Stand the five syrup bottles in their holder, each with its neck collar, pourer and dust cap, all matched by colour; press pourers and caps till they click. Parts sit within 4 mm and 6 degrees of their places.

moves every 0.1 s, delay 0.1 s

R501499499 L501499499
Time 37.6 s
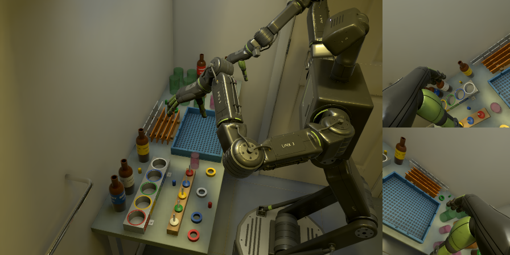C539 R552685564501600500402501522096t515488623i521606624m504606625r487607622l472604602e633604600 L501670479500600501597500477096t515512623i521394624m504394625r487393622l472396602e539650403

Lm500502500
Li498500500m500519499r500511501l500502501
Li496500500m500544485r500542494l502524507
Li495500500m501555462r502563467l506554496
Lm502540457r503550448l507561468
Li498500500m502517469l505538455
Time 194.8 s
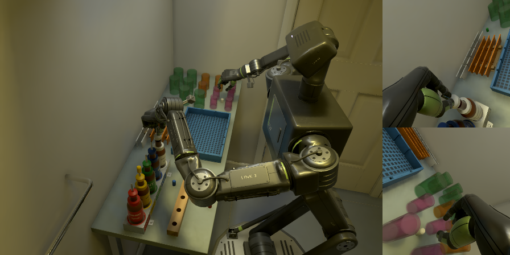C539 R548730614478592532403476504013t515527625i515567625m506543574r490540566l478539560e634644573 L472699487496600506565507424000t516463624i516446626m507456566r490459559l478459554e513672395

L501511499
L501515499
L500515499
L500515498i501508497
L500516498t500494499i501507498
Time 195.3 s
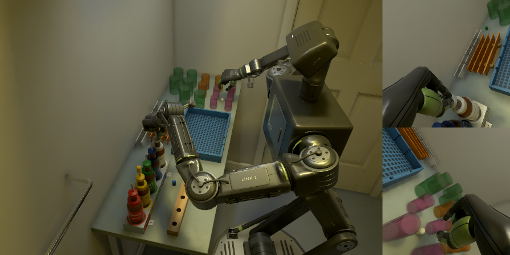C539 R549730613478592532403476504013t515527625i515567625m506543574r490540566l478539560e634644573 L473703488496600507565508424000t515461624i516448626m507456566r490459559l478459554e513675395

L499518497i501508497m500499499r500499499l500500499
L498520497
L496520497t501494498i502509497
Lt501493498i502511497
L497520497t501492498i502512496
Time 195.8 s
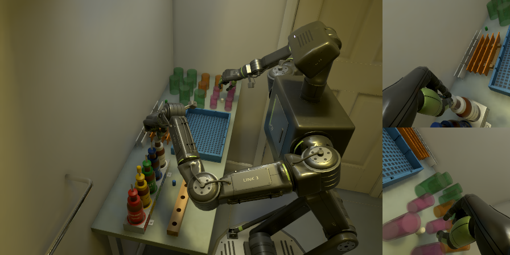C539 R549730613478592532403476504013t515527625i515567625m506543574r490540566l478539560e634644573 L473704488495600507565509424000t515460624i517447626m507455565r490458559l478459553e514676395

Lt501491497i502513495m500500499r499500499l501500499
Lt502489497i502513495m500500498r499500498
L497503499500500499500t502492498i501507497m500500499r500500499l500500499
L496506497t502503500i499495500m500500502r500500502l500500502
L497507497500500499500t503514501i498481502m500502508r500501504l501501506
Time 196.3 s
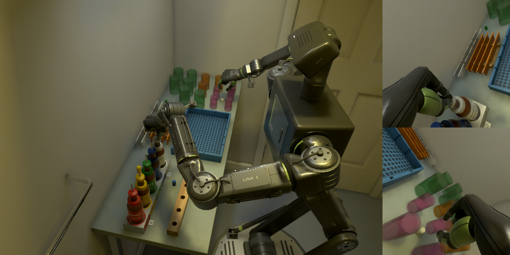C539 R548731614478592532403476504013t515527625i515567625m506543574r490540566l478539560e634644573 L472704488495600507564508424000t512461624i517452625m507455564r490458558l478459552e513676395

L500503496t503517501i498476501m500500508r500502507l500501504
L500500497t502515501i498476500
L499497498i499487499m499499506r500501504l500500502
L499490498i500497500
L500480499i500501500m499500505
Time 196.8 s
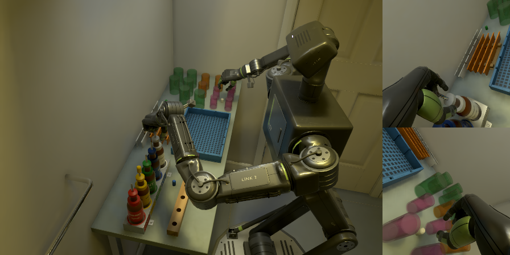C539 R548730614478592532403476504013t515527625i515567625m506543574r490540566l478539560e634644573 L472702487496600506565507424022t515478624i515427625m506456574r490460565l478460558e513674395

L502472499501501500500m500501502l500500501
L506468498501502500500m500501500
L513477497499506501500
L522493495496510503500m500500499
L525509492495513504500l501501501
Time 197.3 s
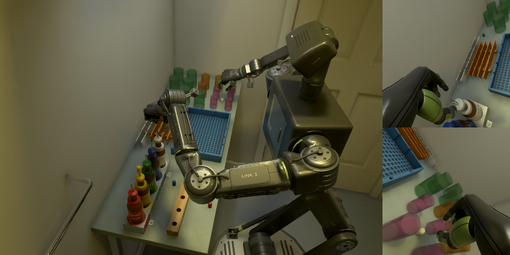C539 R548730614478592532403476504013t515527625i515567625m506543574r490540566l478539560e634644573 L476690487495600506559507420021t515479624i515428625m506457575r490460566l478460559e512669395

L523521489495516504500
L519529487496517504500e505513483
L515535485496517504500
L512539483497517503500
L509542481498517503500
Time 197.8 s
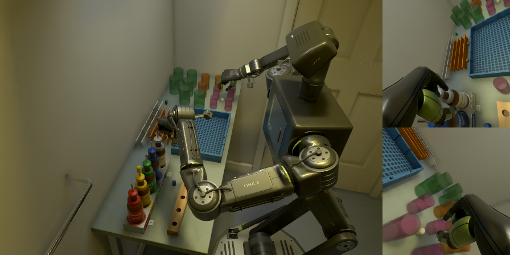C539 R548730614478592532403476504013t515527625i515567625m506543574r490540566l478539560e634644572 L487707479487599500529503404021t515479624i515428625m506457574r490460566l479461560e515677384

L506545480498516504500
L504546480498516505500
L502545481498515505500
L501543483498513505500
L501536486499509504500
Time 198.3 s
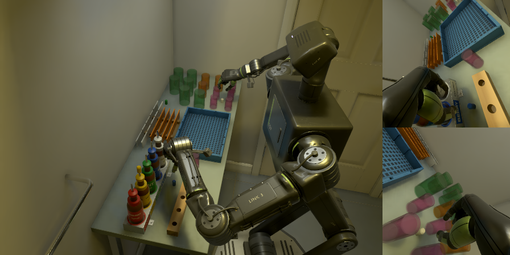C539 R548730613478592532403476504013t515527625i515567625m506543574r490540566l478539560e634644573 L488732469478597501500501400021t515479624i515428625m506457574r490460566l479461560e523689374

L500525491500505502500
L500514495500503500500
hold
L500500499
hold
